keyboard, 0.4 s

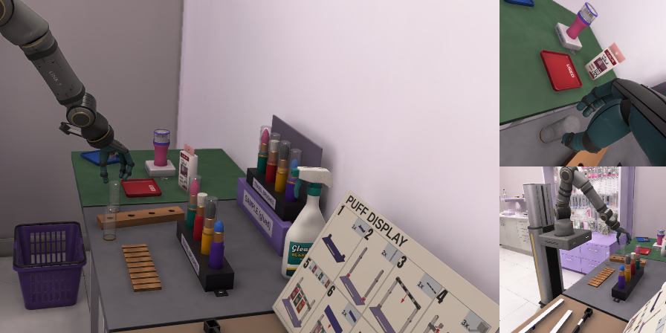R -291 531 1408, 0 100 0, 63 0 78, 37, tips 13 14 104, 18 64 105, 3 64 106. Base. Camera 623, 3 32 95, 100 -9 0

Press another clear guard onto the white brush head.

> f37 x1
